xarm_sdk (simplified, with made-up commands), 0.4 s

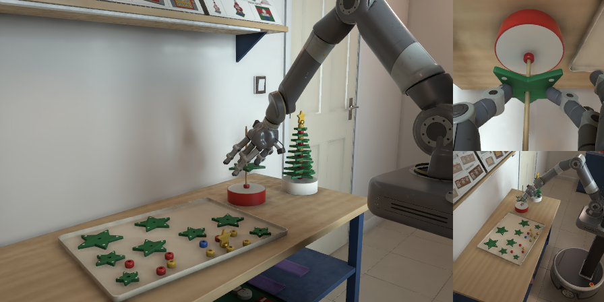R 745 0 160, 56 1 -83, -2 100 0, 48, tips 0 -35 176, 30 95 176, 0 36 179, -30 94 176. Base. Camera -318 916 482, 78 -59 -20, -60 -80 -1
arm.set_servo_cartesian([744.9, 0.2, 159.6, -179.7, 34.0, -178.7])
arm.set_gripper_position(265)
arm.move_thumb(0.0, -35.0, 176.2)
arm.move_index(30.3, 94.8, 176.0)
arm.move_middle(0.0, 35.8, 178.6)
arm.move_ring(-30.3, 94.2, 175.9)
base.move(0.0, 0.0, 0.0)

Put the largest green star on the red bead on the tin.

arm.set_servo_cartesian([743.7, -0.2, 103.2, -179.7, 34.0, -178.7])
arm.set_gripper_position(184)
arm.move_thumb(0.0, -2.3, 163.3)
arm.move_index(30.3, 94.9, 176.0)
arm.move_middle(0.0, -14.1, 155.5)
arm.move_ring(-30.3, 94.2, 175.8)
base.move(-0.2, 0.0, 0.0)
